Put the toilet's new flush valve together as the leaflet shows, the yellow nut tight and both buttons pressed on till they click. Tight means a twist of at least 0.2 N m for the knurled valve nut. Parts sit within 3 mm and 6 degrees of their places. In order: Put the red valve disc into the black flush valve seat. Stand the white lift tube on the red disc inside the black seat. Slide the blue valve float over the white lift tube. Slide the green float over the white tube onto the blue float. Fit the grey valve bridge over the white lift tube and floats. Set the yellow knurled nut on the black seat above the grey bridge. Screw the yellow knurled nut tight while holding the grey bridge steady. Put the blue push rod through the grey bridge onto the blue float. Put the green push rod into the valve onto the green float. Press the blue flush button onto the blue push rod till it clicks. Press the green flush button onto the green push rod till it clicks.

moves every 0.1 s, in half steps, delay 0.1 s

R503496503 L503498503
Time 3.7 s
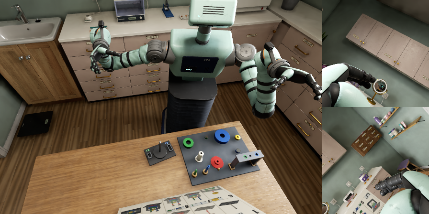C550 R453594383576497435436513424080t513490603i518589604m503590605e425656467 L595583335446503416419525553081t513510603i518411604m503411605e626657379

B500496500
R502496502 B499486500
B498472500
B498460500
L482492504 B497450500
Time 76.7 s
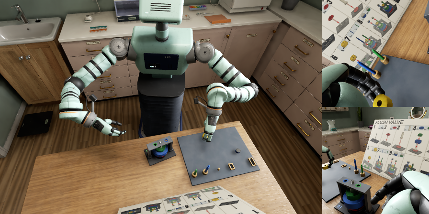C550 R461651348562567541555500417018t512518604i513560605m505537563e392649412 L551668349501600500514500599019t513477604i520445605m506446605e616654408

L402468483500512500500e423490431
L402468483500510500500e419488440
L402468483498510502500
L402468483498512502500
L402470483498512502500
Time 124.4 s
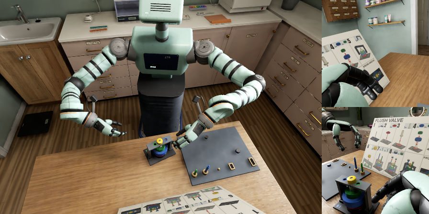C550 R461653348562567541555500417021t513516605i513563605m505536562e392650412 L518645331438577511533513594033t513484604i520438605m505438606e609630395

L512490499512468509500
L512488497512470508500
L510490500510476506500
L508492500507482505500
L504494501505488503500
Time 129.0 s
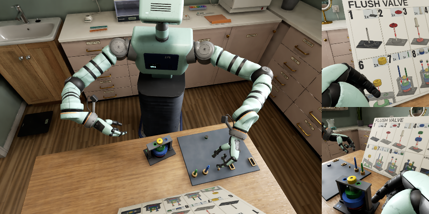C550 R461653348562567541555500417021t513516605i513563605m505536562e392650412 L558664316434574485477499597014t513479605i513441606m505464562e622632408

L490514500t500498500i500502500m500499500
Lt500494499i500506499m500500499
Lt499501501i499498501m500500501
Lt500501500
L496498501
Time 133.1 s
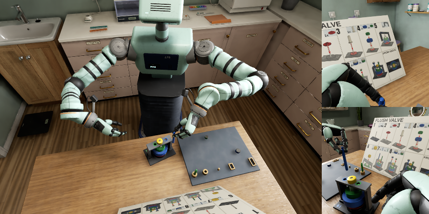C550 R461653348562567541555500417021t513516605i513563605m505536562e392650412 L513646340433574499499501600000t513471605i514454606m505462554e608626394

L484518512
L497516505
hold
hold
hold
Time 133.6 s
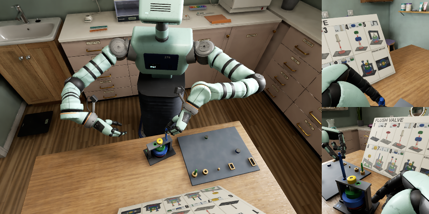C550 R461653348562567541555500417021t513516605i513563605m505536562e392650412 L509648343433574500501501600000t513471605i514454606m505462554e607628394

hold
L501504504
L501510506
L501510504
L500508502
L500504502
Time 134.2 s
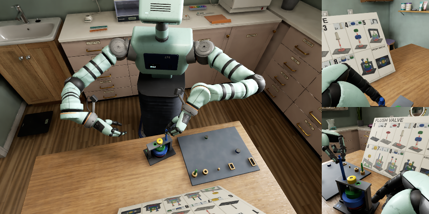C550 R461653348562567541555500417021t513516605i513563605m505536562e392650412 L509651343433574500501501600000t513471605i514454606m505462554e607630394

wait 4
L501496504
hold
hold
L500518502
L502538502502502500500
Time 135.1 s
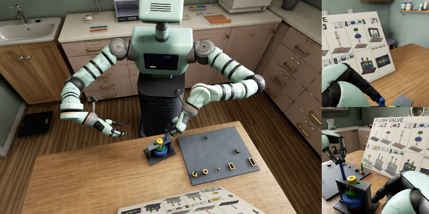C550 R461653348562567541555500417021t513516605i513563605m505536562e392650412 L509653343433574500501501600000t513471605i514454606m505462554e608631394

L502540502
L500532502500500502500t502491497i501508497
L500518502
hold
hold
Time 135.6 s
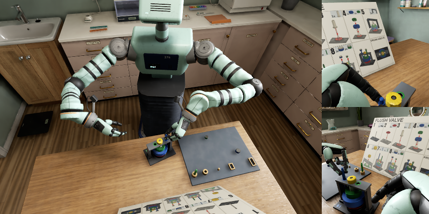C550 R461653348562567541555500417021t513516605i513563605m505536562e392650412 L509661343433574502502500600000t513470604i514454606m505462554e608636395

hold
Lt501496499i501504499
Lt500501500i500501500
Li500499500
Lt500502500i500499500
Lt500502500i500498500
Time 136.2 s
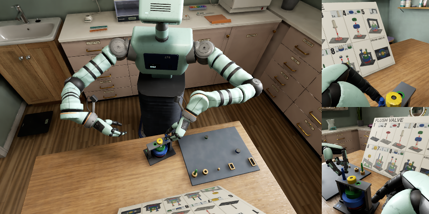C550 R461653348562567541555500417021t513516605i513563605m505536562e392650412 L509661343433574502502500600002t513472605i513453606m505462554e608636395

Lt500503500i499497500
Lt500506500i499491499m500500502
Lt500504500i499493499m500499504
Lt500502500m500501505
Li500498500m500500504
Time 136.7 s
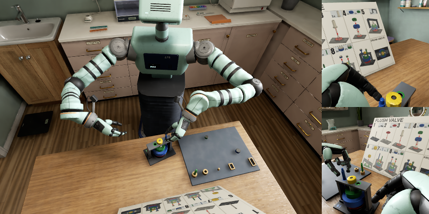C550 R461653348562567541555500417021t513516605i513563605m505536562e392650412 L509660343433574502502500600011t513477605i513445605m505462556e608636395

L507488503m500502504
L517472502m500501503
L530466495500498500500m500500503
L542472484500496500500
L555488469500494500500
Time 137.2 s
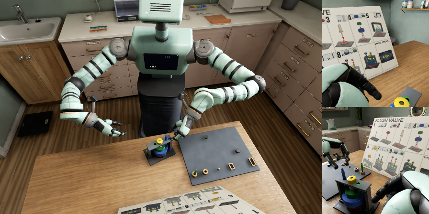C550 R461653348562567541555500417021t513516605i513563605m505536562e392650412 L514656342433574501501500600011t513477605i513444605m505464562e610633396

L569508452500492500500e520492518
L577520442500490500500
L578522439500490500500
L578522439500488498500
L578522439498488498500
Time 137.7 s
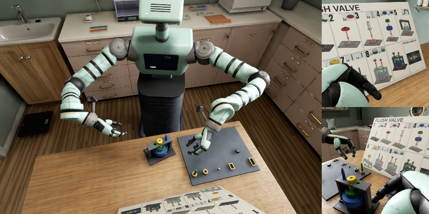C550 R461653348562567541555500417021t513516605i513563605m505536562e392650412 L534660326433574496493499600011t513477605i513444605m505463562e617631402

L565528444498490500500
L543538453500490500500
L517540467
L495534485
L487522497498498498500
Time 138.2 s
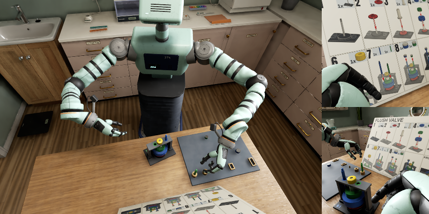C550 R461653348562567541555500417021t513516605i513563605m505536562e392650412 L546670313433574491486499599011t513477605i513444605m505463562e616636402

L492508502
hold
hold
hold
L488510503
L478522503
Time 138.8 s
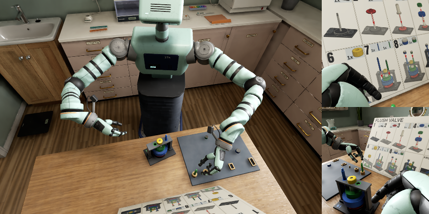C550 R461653348562567541555500417021t513516605i513563605m505536562e392650412 L544672313434574490485500599011t513477605i513444605m505463562e615638401

L480524501
L484518502
L490510502
hold
hold
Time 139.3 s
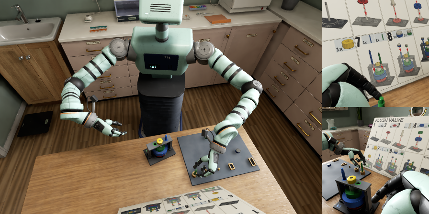C550 R461653348562567541555500417021t513516605i513563605m505536562e392650412 L540678312434574490485500599011t513477605i513444605m505463562e612642399

Lt500497500i500503500
Lt500495500i500505500
Lt500495500i500505500
Lt500495500i501506500
Lt500495500i501506500
Lt500495500i501506500
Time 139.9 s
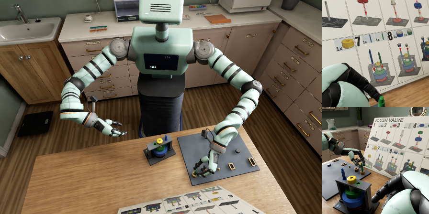C550 R461653348562567541555500417021t513516605i513563605m505536562e392650412 L540678312434574490485500599002t513472605i513450606m505463562e612642399

Lt500498500
Lt500496498i500505498m500500499
Lt500492497i501508497m500500497
Li501507497
Lt501490497i501508497m500500497
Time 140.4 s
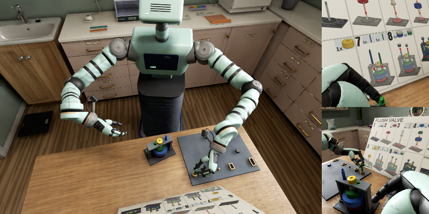C550 R461653348562567541555500417021t513516605i513563605m505536562e392650412 L540678313434574490485500599000t513470605i513453606m505463561e612642399

Lm500500497
hold
hold
L500478502t501492498m500500497
L499458504
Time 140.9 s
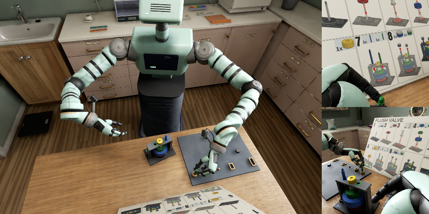C550 R461653348562567541555500417021t513516605i513563605m505536562e392650412 L540677313434574490485500599000t512470604i513453605m505463557e612642399

L494450508
L484446510m500500498
L468436520500502500500
L451426530500506500500
L444422533500506500500e481462482
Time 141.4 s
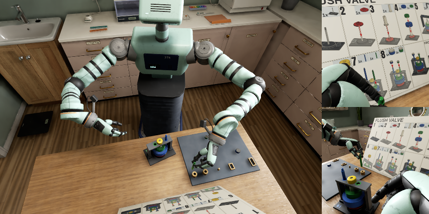C550 R461653348562567541555500417021t513516605i513563605m505536562e392650412 L533660316434574491487500599000t512470605i513453605m506463554e611634397

L441424536500506500500
L431438540500506500500
L420458547502506500500
L415478550500508500500
L413494550500506502500
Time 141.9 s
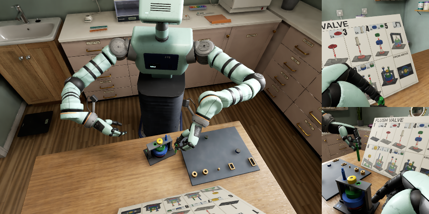C550 R461653348562567541555500417021t513516605i513563605m505536562e392650412 L515647327434575494491500600000t512470605i513453605m506463554e606627393

L417504550500506502500
L426510543500506500500
L453522529
L481528515t502491497
L497518507
